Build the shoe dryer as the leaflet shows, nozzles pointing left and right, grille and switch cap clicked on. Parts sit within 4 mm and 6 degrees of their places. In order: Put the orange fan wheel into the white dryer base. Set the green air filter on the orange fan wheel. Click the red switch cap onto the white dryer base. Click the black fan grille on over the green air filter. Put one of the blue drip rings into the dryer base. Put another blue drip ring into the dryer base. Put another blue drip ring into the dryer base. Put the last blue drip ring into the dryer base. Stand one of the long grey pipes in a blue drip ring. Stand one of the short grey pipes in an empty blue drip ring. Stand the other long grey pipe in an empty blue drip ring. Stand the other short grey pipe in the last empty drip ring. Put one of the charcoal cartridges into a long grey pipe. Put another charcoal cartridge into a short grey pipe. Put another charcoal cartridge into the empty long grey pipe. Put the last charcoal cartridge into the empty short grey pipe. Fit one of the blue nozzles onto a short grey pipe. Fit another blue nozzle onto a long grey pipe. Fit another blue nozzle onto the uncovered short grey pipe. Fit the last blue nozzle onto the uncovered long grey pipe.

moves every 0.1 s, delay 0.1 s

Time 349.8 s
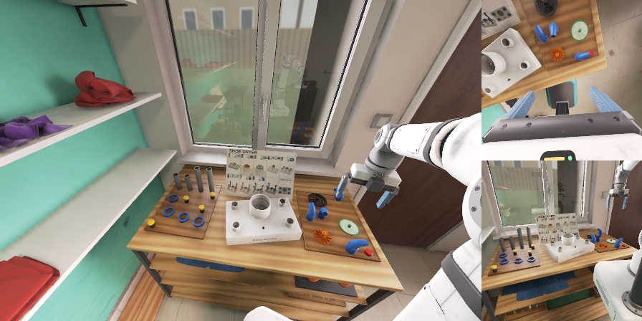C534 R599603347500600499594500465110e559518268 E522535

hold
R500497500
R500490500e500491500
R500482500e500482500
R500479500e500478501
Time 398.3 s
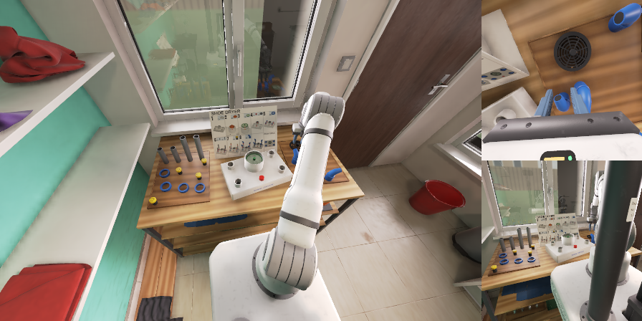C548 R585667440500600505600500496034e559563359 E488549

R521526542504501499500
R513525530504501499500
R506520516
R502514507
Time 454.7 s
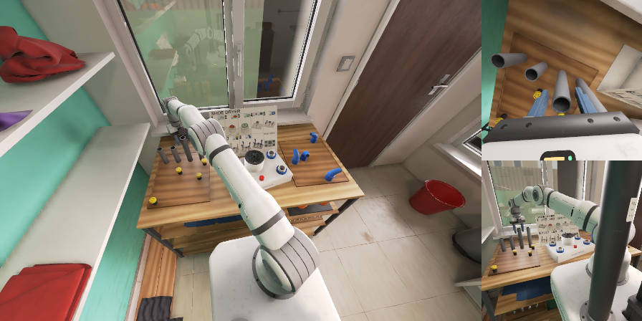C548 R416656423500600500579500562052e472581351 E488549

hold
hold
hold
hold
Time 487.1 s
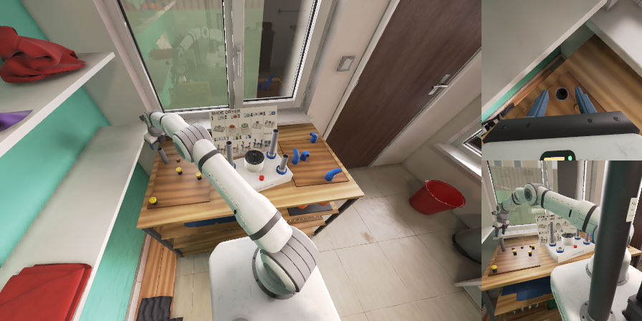C548 R378658417463591519547500588052e463580343 E488549

hold
hold
hold
R499509500
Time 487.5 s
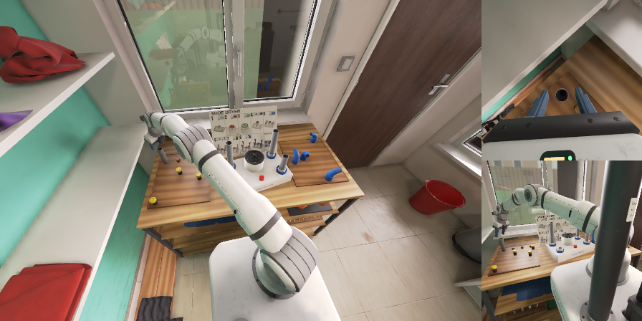C548 R377658418463591519547500588052e463581343 E488549

R499520500
R499529500
R500530500
R500522499
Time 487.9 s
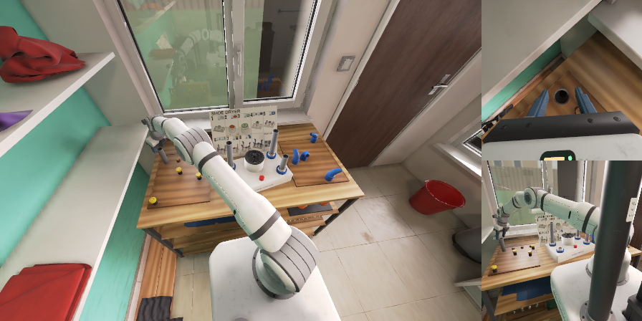C548 R377665418463591519547500588052e463585343 E488549

R500513499
R500505500
hold
hold
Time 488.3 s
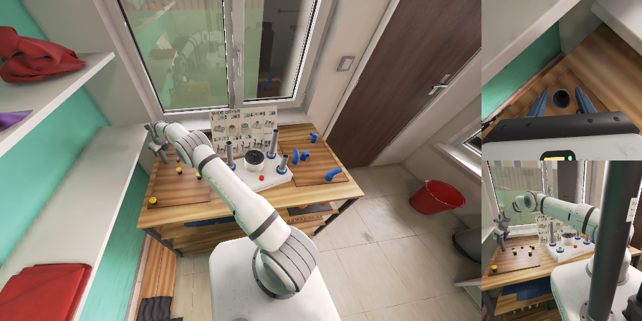C548 R377672418463591519547500588052e462588344 E488549

R500499499500500500467
hold
hold
hold
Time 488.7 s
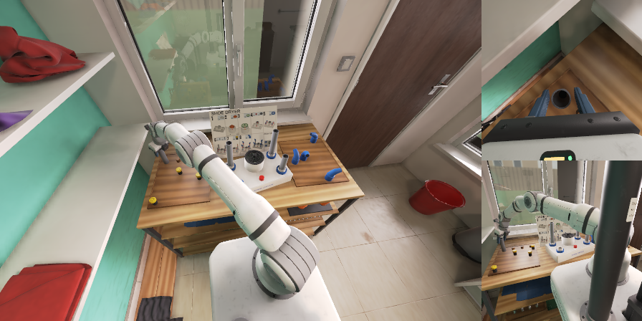C548 R377672418463591519547500588044e462588344 E488549

hold
hold
hold
hold
R500492500
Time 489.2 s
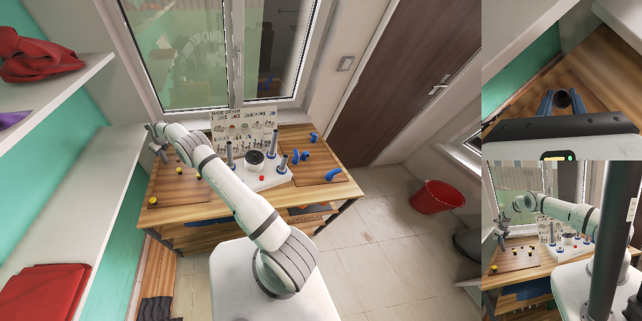C548 R377672418463591519547500588031e462588344 E488549

R500484500
R501476500
R503473499
R511476495
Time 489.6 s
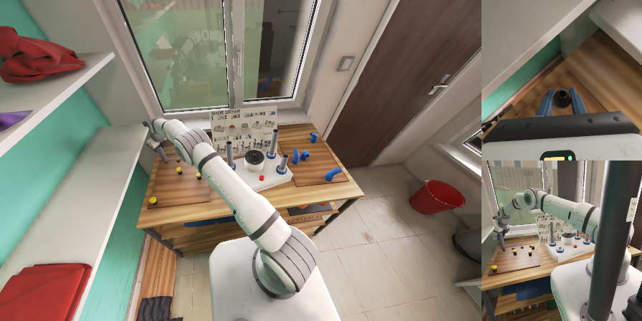C548 R377665418463591519547500588031e462585343 E488549

R522481490
R537484483500501500500
R549484479500502500500
R556485476500502499500
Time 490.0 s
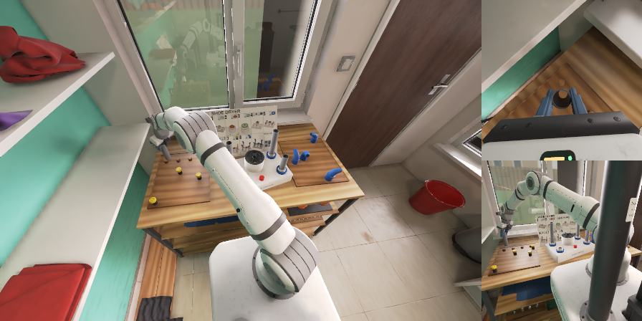C548 R389657413462590520548500588031e468568340 E488549

R558486474500502499500
R558488474499503499500
R558488474499504499500
R558489475499503499500
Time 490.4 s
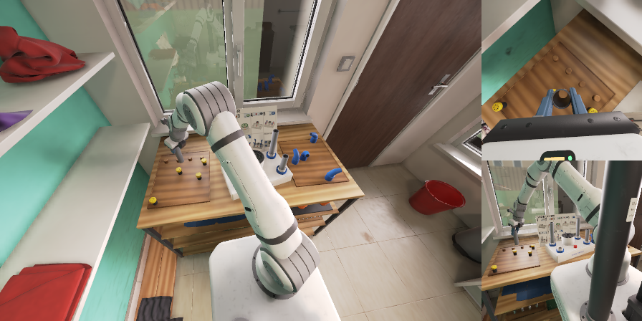C548 R413651403463591522551500586031e482546333 E488549

R558489475500503500500
R558490475500503500500
R558490475500504499500
R557490475499504499500
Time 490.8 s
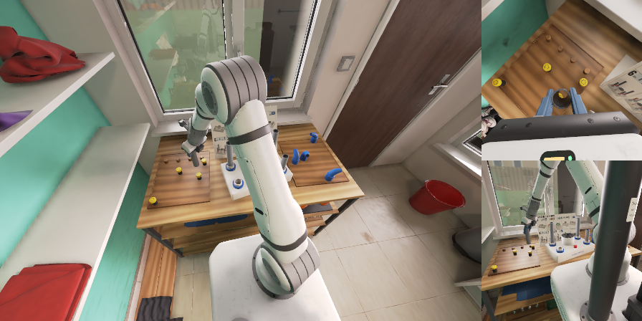C548 R438647393464590524555500583031e497531324 E488549

R556490476499503499500
R556491476500503500500
R556492476500503500500
R556493476500503499500
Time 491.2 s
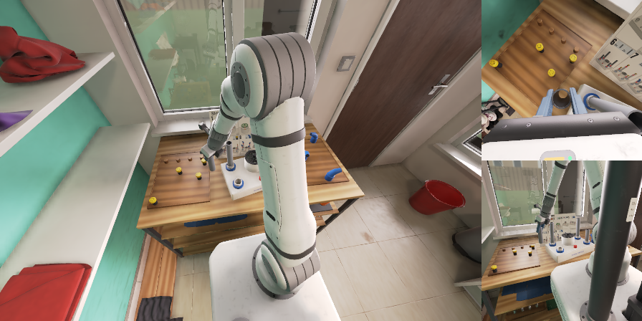C548 R463642383465590525559500580031e511521313 E488549

R555495477499503499500
R552498478
R546502480500502500500
R534508485
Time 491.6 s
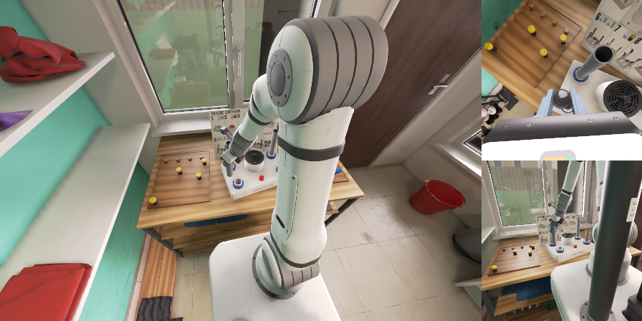C548 R486640374467591526562500578031e522515302 E488549

R522512491
R510513497
R503510500
R500507500
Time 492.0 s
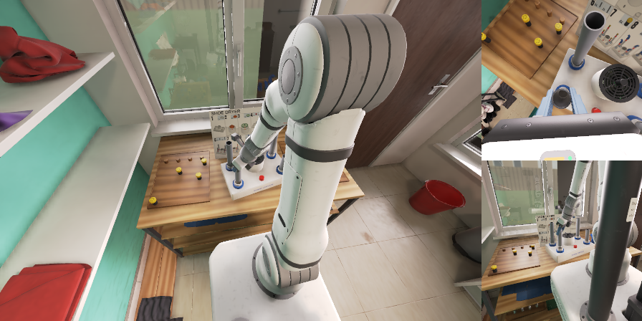C548 R494644370467590527563500578031e525515302 E488549

R500504500
R500502500
R500502500
hold
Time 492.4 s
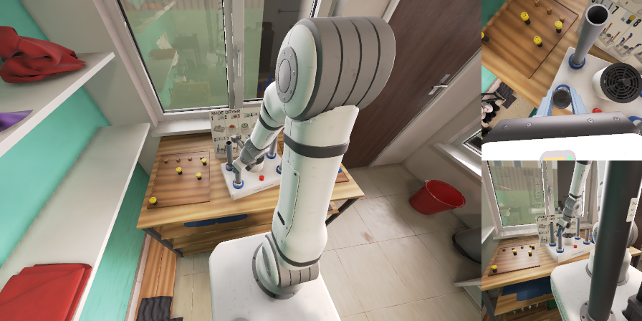C548 R494647370467590527563500578031e525516304 E488549

hold
hold
R500500500
R500503501
R500505501499500500500
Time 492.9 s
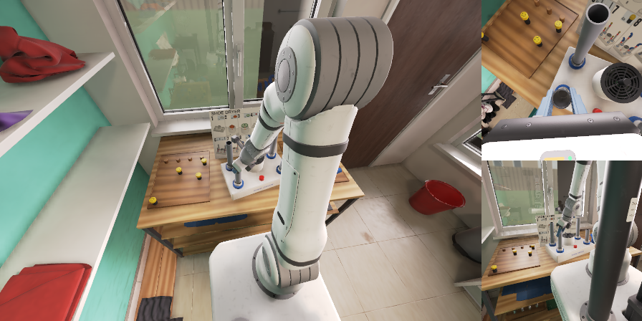C548 R494647370467591527563500578031e525516304 E488549

R499505500
R499505500
R500505500
R500505500
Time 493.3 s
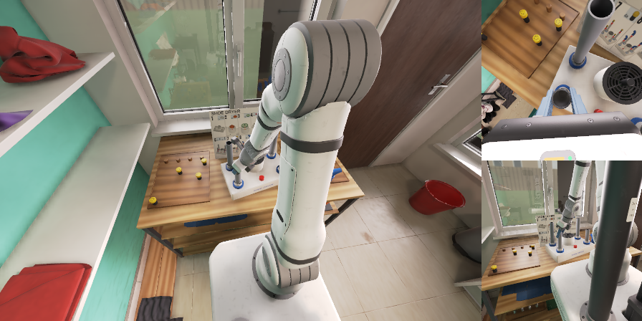C548 R494649371467591526563500578031e524517307 E488549

R500505500
R500505499
R500505500
R500505500
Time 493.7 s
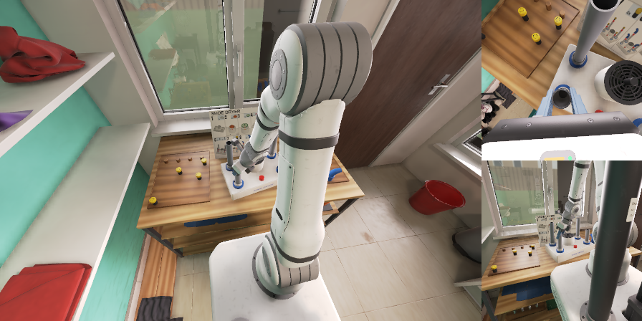C548 R494652370467591526563501578031e524518309 E488549

R500505500
R500505500
R500505500
R500505500
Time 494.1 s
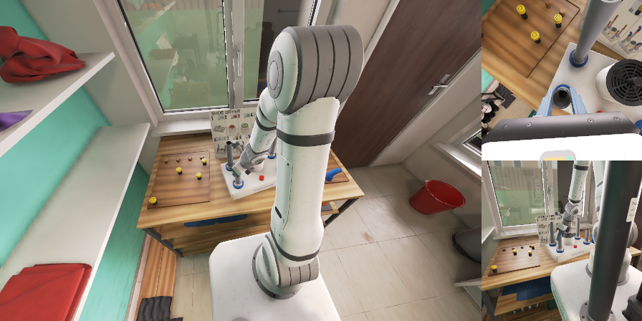C548 R494654371467591526563501578031e523518312 E488549

R500505500
R500504500
R500503500
R500502500
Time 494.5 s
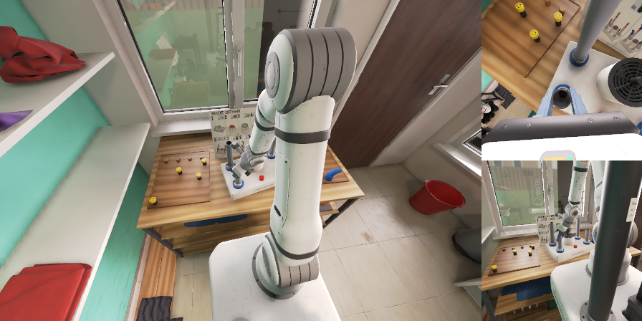C548 R494656370467591526563501578031e522519314 E488549

R500502500
hold
hold
R500500500
hold
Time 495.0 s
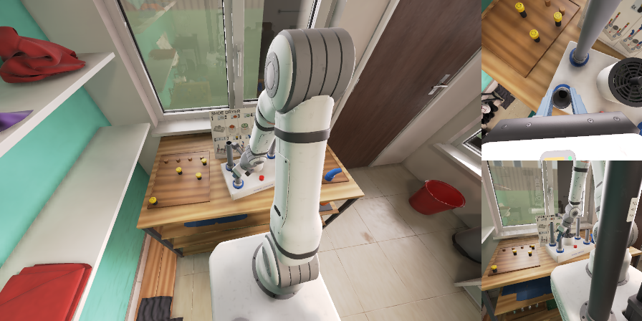C548 R494656371467591526563500578031e522520315 E488549

hold
hold
R500500500500500500513
hold
hold
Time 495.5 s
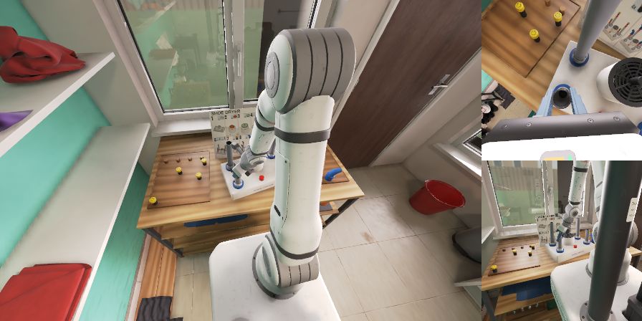C548 R494656370467591526563500578031e522520314 E488549

hold
hold
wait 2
R500498500
R500495500
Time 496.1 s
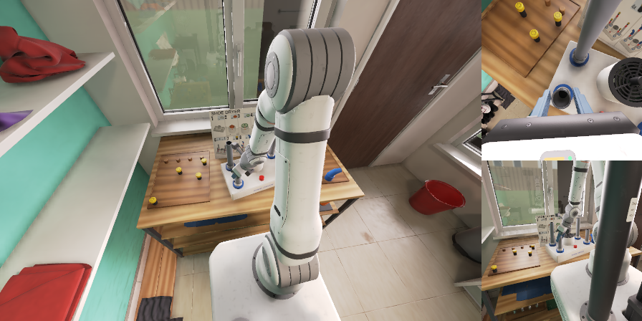C548 R494656370467591526563500578044e522520314 E488549

R500490500
R500486500
R500482500
R500478500
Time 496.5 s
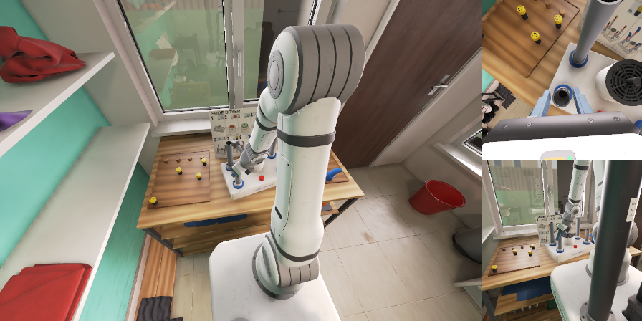C548 R494653371467591526563500578044e523518310 E488549

R496480501
R490486503500501500507
R480494507499501499500
R471499511498501498500
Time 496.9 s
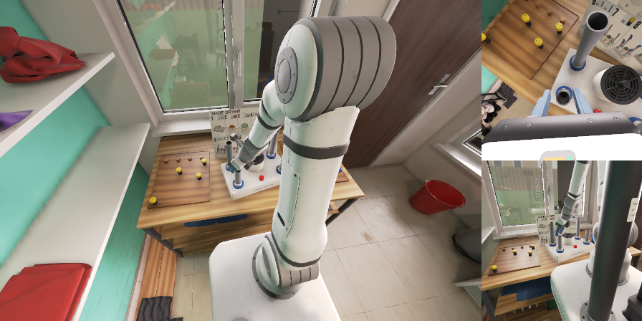C548 R492645371467591526563500578044e524515303 E488549

R467503512497502496500
R466506511496503496500
R465508511495503496500
R465509512495503495500
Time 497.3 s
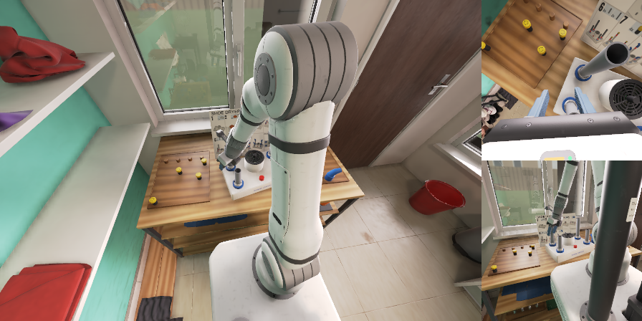C548 R478646375473593523565500576051e517518308 E488549

R463512513494504494500
R461516513493505493500
R460521513492505493500
R460527513492505493500
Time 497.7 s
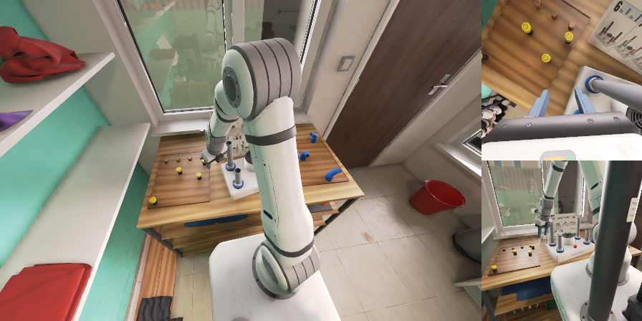C548 R462651380483597516569500572051e505524318 E488549

R463533512492505493500
R466538511493505493500
R472537509494504495500
R477534507495503496500
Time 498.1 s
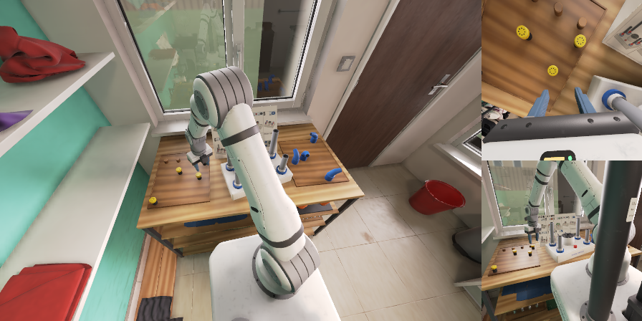C548 R447665385495600506574500567051e489539330 E488549

R484525505496502498500
R489516503498501499500
R494508501
R497504501500500500500
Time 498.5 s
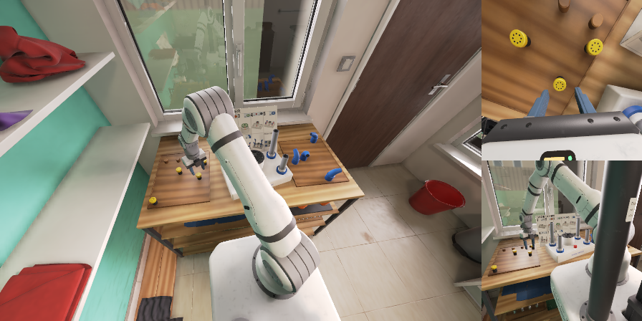C548 R439676387500600500577500564051e481550336 E488549

hold
hold
hold
R500506499
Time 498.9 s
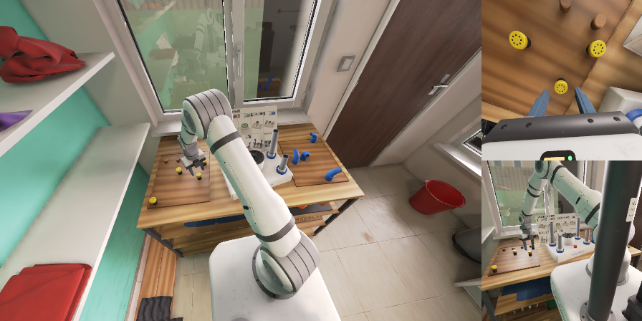C548 R438678387500600500577500564051e480552337 E488549

R499513500
R499516500
R499515500
R500512500
